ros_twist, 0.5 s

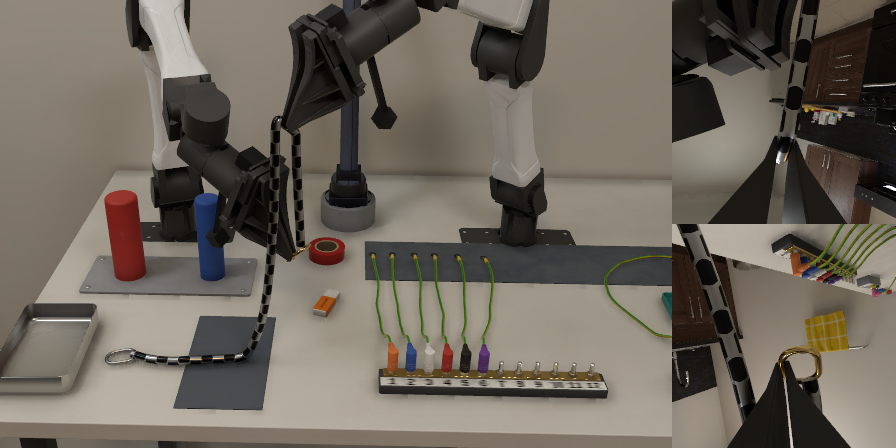R 400 -79 164, 50 76 -41, -84 54 -1, 4. L 400 -69 348, 43 -78 -45, 88 48 0, 10. Camera 1322 -1 710, -88 -1 -48, -2 100 1

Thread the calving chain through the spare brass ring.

right_twist: {linear: {x: 0.000, y: 0.000, z: 0.000}, angular: {x: 0.00, y: 0.00, z: 0.00}}
right_gripper: {position: 0.000}
left_twist: {linear: {x: 0.003, y: -0.001, z: -0.003}, angular: {x: -0.01, y: 0.00, z: 0.00}}
left_gripper: {position: 0.000}
